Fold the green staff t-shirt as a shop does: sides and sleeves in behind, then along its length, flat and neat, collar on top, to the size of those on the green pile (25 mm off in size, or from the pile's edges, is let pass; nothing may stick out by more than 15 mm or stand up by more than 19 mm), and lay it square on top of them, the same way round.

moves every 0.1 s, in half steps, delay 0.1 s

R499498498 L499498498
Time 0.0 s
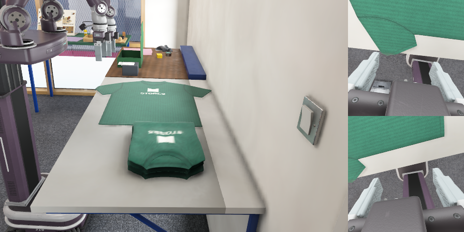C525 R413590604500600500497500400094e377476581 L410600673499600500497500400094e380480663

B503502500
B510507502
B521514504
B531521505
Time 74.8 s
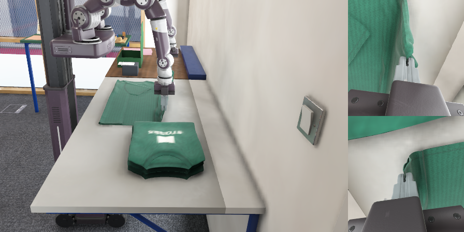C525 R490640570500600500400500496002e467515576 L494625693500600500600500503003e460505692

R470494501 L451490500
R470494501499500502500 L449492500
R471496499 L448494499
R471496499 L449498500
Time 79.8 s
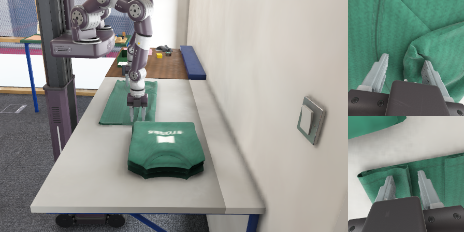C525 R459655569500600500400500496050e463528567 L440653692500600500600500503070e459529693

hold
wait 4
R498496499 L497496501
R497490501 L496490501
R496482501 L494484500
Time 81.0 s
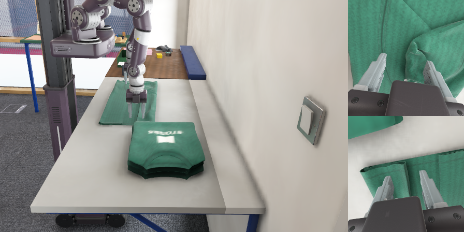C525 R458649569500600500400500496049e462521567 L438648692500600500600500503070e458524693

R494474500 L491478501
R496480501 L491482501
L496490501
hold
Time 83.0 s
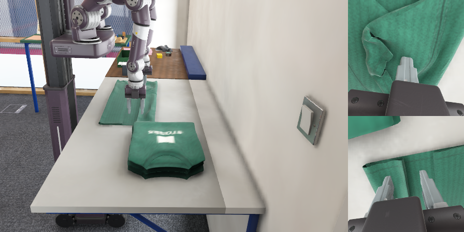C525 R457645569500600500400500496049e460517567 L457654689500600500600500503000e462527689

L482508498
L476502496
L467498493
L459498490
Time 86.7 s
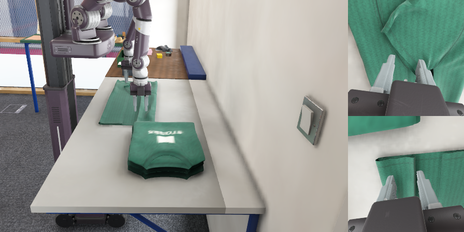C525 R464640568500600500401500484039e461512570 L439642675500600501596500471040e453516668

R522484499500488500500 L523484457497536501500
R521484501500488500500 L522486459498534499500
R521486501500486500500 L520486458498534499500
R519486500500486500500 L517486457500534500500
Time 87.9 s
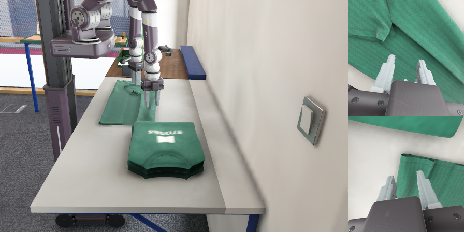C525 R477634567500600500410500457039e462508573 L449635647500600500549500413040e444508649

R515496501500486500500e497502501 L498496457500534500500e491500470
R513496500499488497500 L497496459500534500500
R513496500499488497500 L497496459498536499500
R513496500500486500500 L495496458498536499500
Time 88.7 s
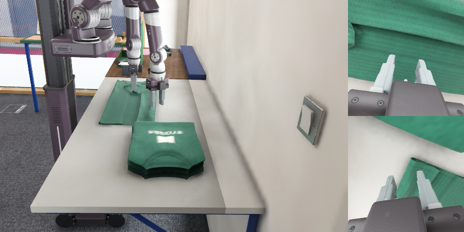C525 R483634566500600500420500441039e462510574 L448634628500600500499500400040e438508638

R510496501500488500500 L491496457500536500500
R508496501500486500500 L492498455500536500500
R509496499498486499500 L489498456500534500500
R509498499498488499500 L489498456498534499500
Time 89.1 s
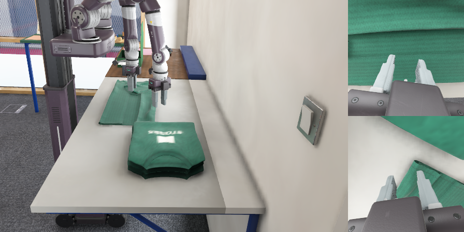C525 R486633566500600500426500433039e463510574 L447634618500600501474501404040e435510634

R506498500500488500500 L487496458498534499500
R506498500500488500500 L486498459500532500500
R506496500501488498500 L487498462500530500500
R504498501501490498500 L488498466500526500500
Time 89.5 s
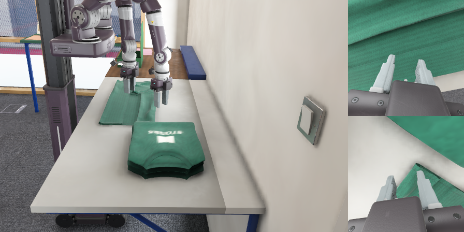C525 R488633566500600500432500427039e463510574 L445634609500600501451501413040e431511630

R502498501500492500500 L488498473497522501500
R502498501500494500500 L490498480497518501500
R502496501500496500500 L492498487500514500500
L494498492
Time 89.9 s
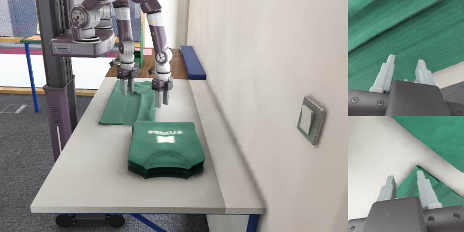C525 R489633565500600500436500423039e464511574 L443633604500600500438500421040e429512628

hold
hold
hold
hold
hold
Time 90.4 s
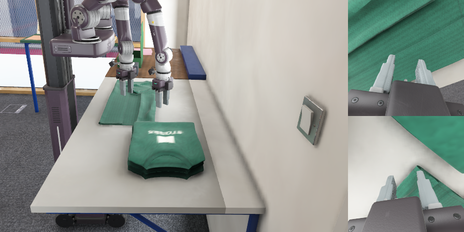C525 R489633565500600500436500423039e464511574 L443633603500600500437500422040e429512628

B496496506
B490490516
B482482528
B476474538
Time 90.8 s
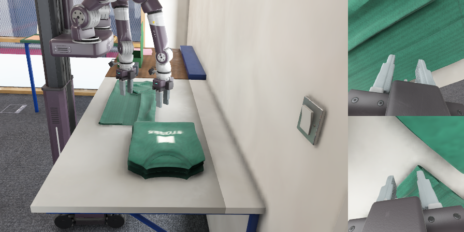C525 R489633566500600500440500420039e463510573 L441633602500600500440500420040e426512626

B469467548
B464461557
B460456565
B457452571
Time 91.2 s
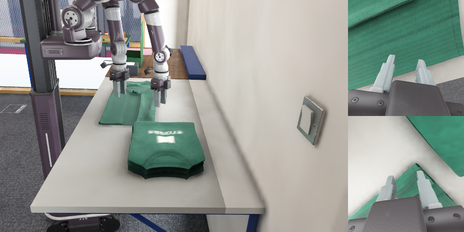C525 R485633567500600500453500412039e459510570 L433633595500600500454500411040e414512616

B455449575
B453448577
B453447577
B454448575
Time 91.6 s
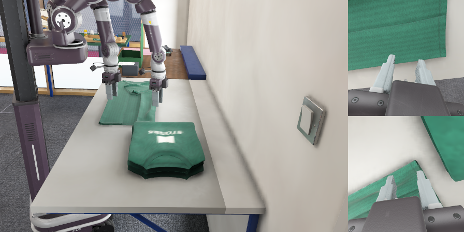C525 R482633569500600500474500403039e456511566 L425633584500600500475500403040e402512601

B457451571
B460455566
B463460560
B468466551
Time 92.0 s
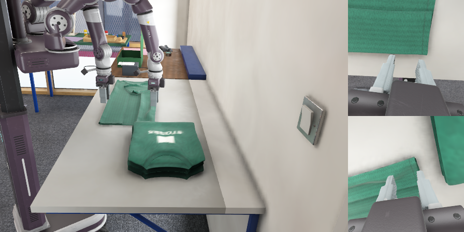C525 R479633569500600500493500400039e453511562 L420633573500600500494500400040e394512585

B474473541
B481480530
B488488519
hold
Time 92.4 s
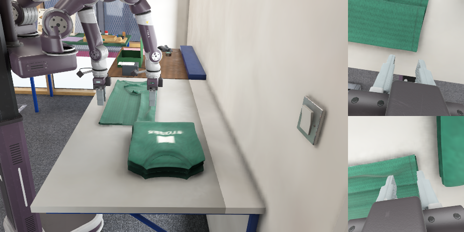C525 R477633569500600500503500400039e453510560 L418633567500600500504500400040e391512578

hold
hold
hold
hold
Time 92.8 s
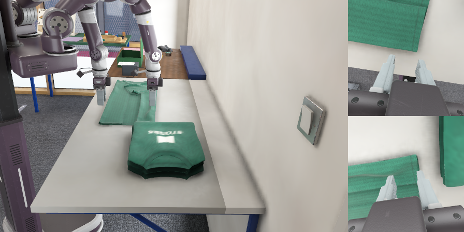C525 R477633570500600500503500400039e453511560 L418633568500600500504500400040e391512577

hold
hold
hold
R497500502 L497500502
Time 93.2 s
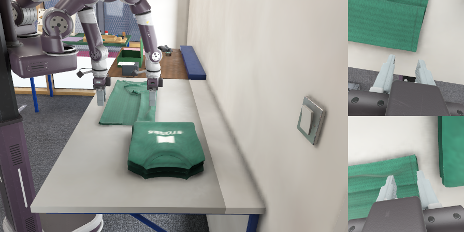C525 R477633569500600500503500400039e453511560 L418633568500600500504500400040e391512577

R496508500 L497508499
R497518499 L497518499
R497530499 L497530499
R497540502 L498540501
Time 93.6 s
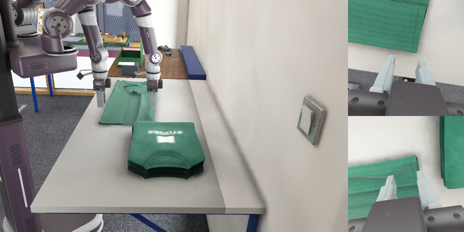C525 R477637569499600500503500400039e454514560 L418637567499600500504500400040e392516577

R495544503 L498544501
R495542503 L497544502
R495542503 L496542500
R494540501 L496540500
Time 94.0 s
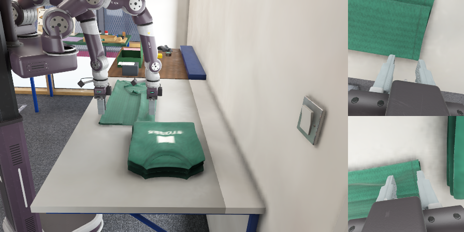C525 R476647570499600500503500400039e456523562 L418647568499600500504500400040e394524576

R494536501 L497536499
R497532502 L497532502
R496524500 L498524501
R497516502 L497516499
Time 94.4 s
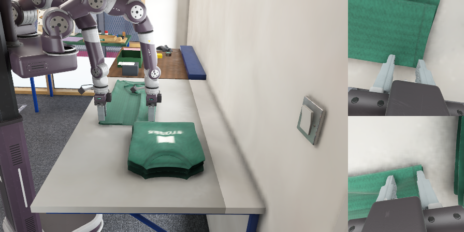C525 R476654570499600500503500400039e457529562 L418654568499600500504500400040e395531576

L497508499
R497500499
R497498499
hold
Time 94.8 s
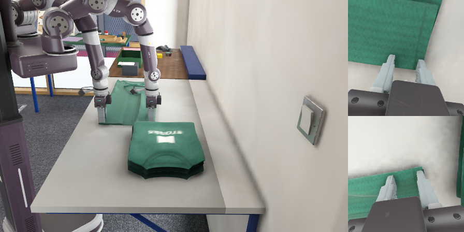C525 R476655570500600500503500400039e457531562 L418655568500600500504500400040e395532576

hold
R497502499 L498502501
R497506499 L497508499
R497508499 L497510499
R498508501 L497510499
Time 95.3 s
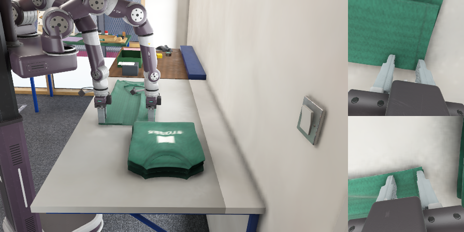C525 R476656570500600500503500400039e457532562 L418656568500600500504500400040e395534576

R498506501 L498508501
hold
hold
hold
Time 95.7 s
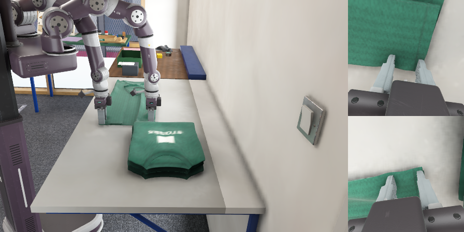C525 R476657570500600500503500400040e457533563 L418657568500600500504500400040e396534576

R497504499
hold
hold
R498502501
hold
hold
R497504499
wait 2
R498502501500500500490 L498504501500500500490
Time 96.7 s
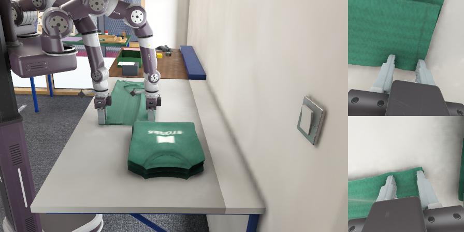C525 R476657570500600500503500400039e457533563 L418657568500600500504500400040e396534576

R498504501500500500490 L497504502500500500490
R498504501500500500490 L497504502500500500490
R497502499500500500490 L496504500500500500490
R497502499502500499490 L496504500501500502490
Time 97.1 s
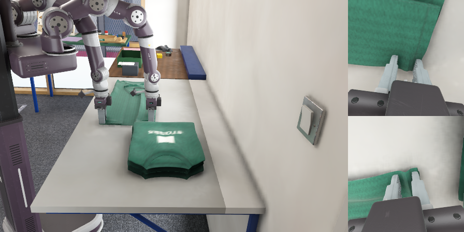C525 R476657570500600500503500400020e457533563 L418657568500600500504500400021e396534576

R496502500502500499490 L496506500501500502490
R496504500500500500493 L496504500500500500490
R497504499500500500494 L496504500500500500493
R497502499 L497504502500500500494
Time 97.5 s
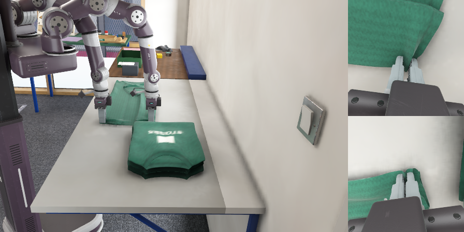C525 R476658570500600500503500400003e457533563 L418657567500600500504500400007e395534576

hold
hold
R498504501
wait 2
L497506502
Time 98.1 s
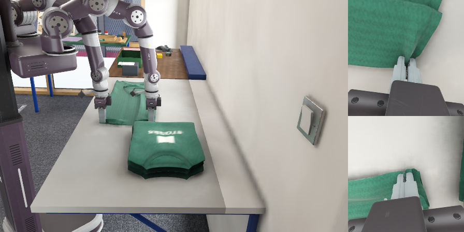C525 R476658570500600500503500400003e457533563 L418657567500600500504500400007e396534576

hold
hold
L496504500
hold
R497502499
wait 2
R498504501
L495506503
hold
L497504502
hold
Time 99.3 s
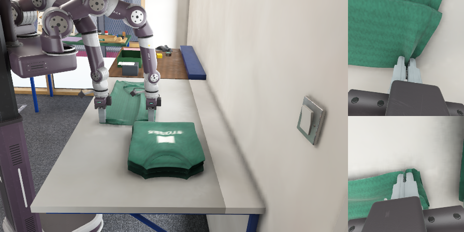C525 R476657570500600500503500400003e457533563 L418657568500600500504500400007e396534576

hold
R497502499
hold
hold
R498504501
hold
hold
L497506502
hold
hold
L497504502
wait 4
R497502499
hold
R498504501
hold
hold
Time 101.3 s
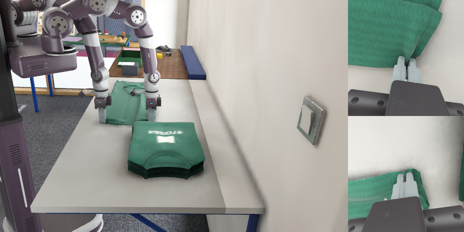C525 R476658570500600500503500400003e457533563 L418657568500600500504500400007e396534576

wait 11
R497498502 L495500503
R497492502 L496494505
R497484502 L494486506
R498476504 L495478507
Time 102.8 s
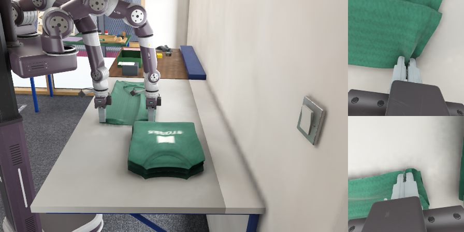C525 R476656571500600500503500400003e457531563 L418656568500600500504500400007e395533576

R499468505 L495470507
R498464508 L496466509
R497458511 L498460513
R498454513 L497456515
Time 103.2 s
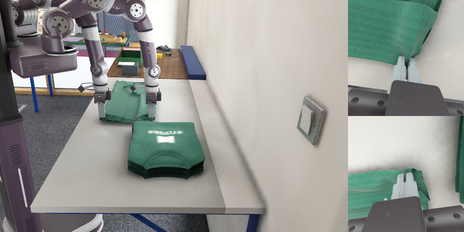C525 R476649572500600500503500400003e455525563 L417649570500600500504500400007e395526578

R498452517 L495452519
R498450520 L496452521
R496448525 L496450525
R497448527 L497448527
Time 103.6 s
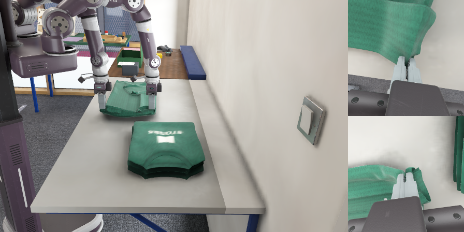C525 R476637577500600500503500400003e452516565 L417638575500600500504500400007e393516582

R497448530 L498448529
R497448530 L498450529
R497450530 L497450530
R497450530 L497452530
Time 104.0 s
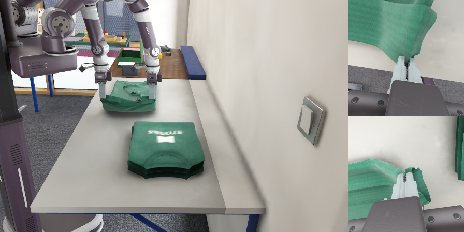C525 R476628583500600500503500400003e448508567 L417628581500600500504500400007e390506587

R497452530 L495452531
R498452532 L495452531
R498452532 L498454532
R496454533 L498456532
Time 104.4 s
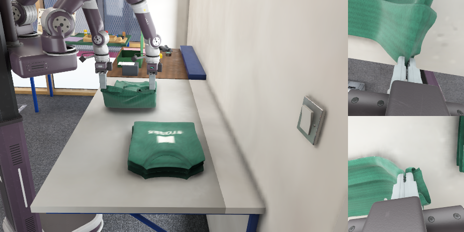C525 R476618589500600500503500400003e444501569 L417618587500600500504500400007e387498592

R496460528 L497460530
R496466525 L496466525
R498474520 L498474520
R496480514 L496482514
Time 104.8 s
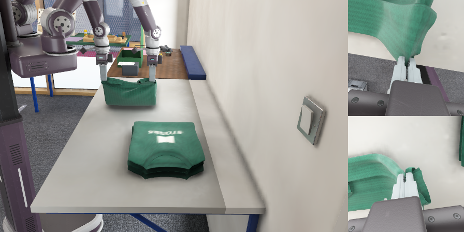C525 R475611595500600500503500400003e441498570 L416611593500600500504500400007e384493596

R497488506 L497490506
L497496502
hold
hold
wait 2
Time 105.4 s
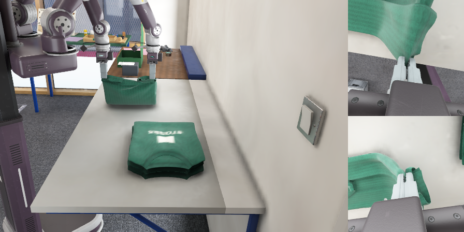C525 R475610595500600500503500400003e440497570 L416610594500600500504500400007e383492596

hold
B501501500
B505506500
B512514500
B520522500
B527529500
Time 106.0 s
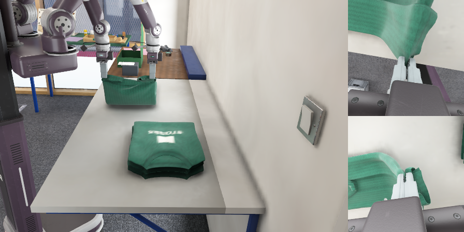C525 R475610599500600501503501400003e440497578 L416610597500600501504501400007e383492604

B532536500
B537542500
B542547500
B545550500
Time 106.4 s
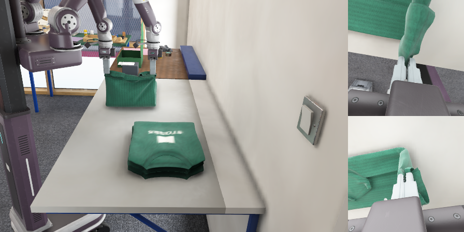C525 R475610621500600500503500400003e440497600 L416610620500600500504500400007e382492626

B546551500
B546551500
B545551500
B543549500
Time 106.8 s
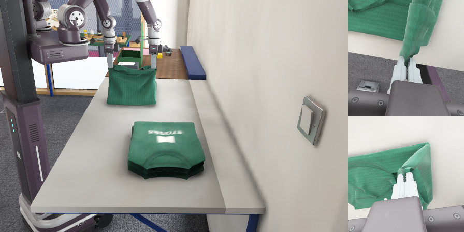C525 R474610651500600500503500400003e439497629 L415610649500600500504500400007e382492655

B540545500
B536540500
B530534500
B524527500
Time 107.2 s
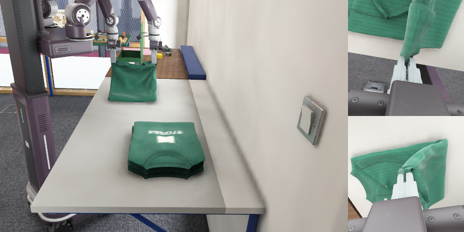C525 R473610675500600500503500400003e438497652 L414610673500600500504500400007e381492678

B517519500
B510510500
hold
hold
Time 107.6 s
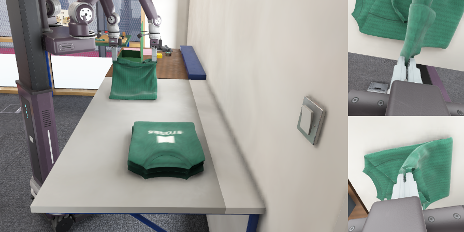C525 R473610685500600500503500400003e438497659 L414610683500600500504500400007e381492685

hold
hold
hold
L498498504500500500500
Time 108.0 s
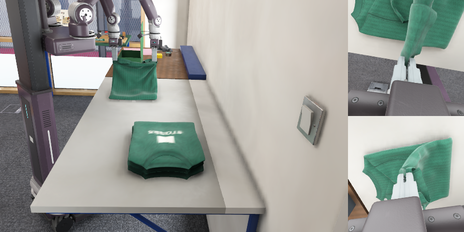C525 R473610683500600500503500400003e438497659 L414610682500600500504500400007e381492685

hold
hold
hold
hold
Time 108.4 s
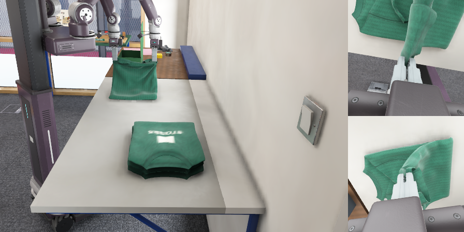C525 R473610684500600500503500400003e438497659 L414610682500600500504500400007e381492685

hold
hold
hold
hold
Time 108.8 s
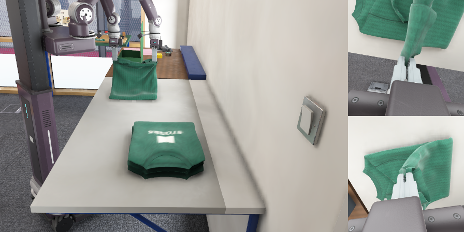C525 R473610684500600500503500400003e438497659 L414610682500600500504500400007e381492685

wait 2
R497504506 L497504506
R495510512 L495510512
R493518520 L495518519
R494522525 L495524524
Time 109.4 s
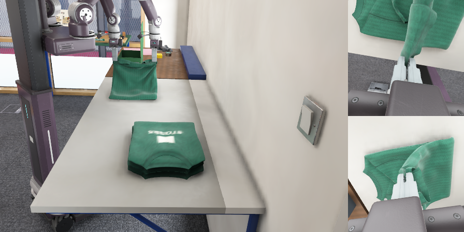C525 R473612685500600500503500400003e439499661 L414612683500600500504500400007e382493686

R493528527 L496530528
R492532530 L492534530
R491536533 L493536532
R493536532 L493536532
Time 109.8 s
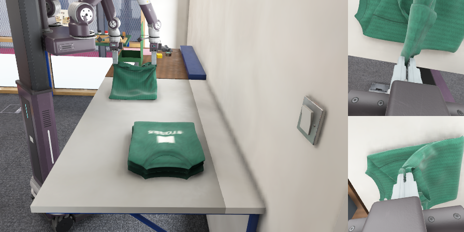C525 R472619691500600500503500400003e439506666 L413619689499600500504500400007e385499690

R493538532 L495538531
R494538529 L494538529
R496538528 L496538528
R497538527 L497538527
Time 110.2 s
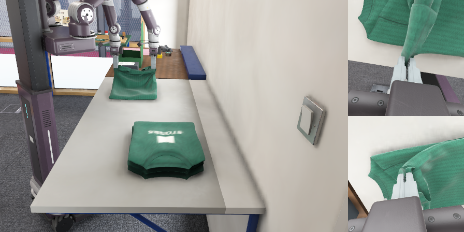C525 R471627698500600500503500400003e440514671 L413627696500600500504500400007e389505695

R496538525 L497540527
R496538525 L496540525
R496540525 L496540525
R498540524 L497540523
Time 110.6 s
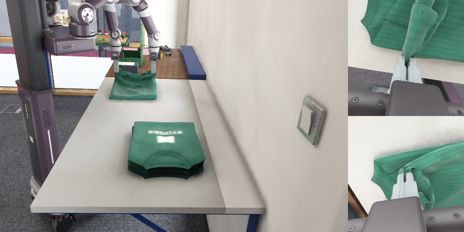C525 R471636703500600500503500400003e440524675 L412636701499600500504500400007e392513699

R499538522 L499538522
R498534520 L498536520
R496532516 L496532516
R496528514 L496528514
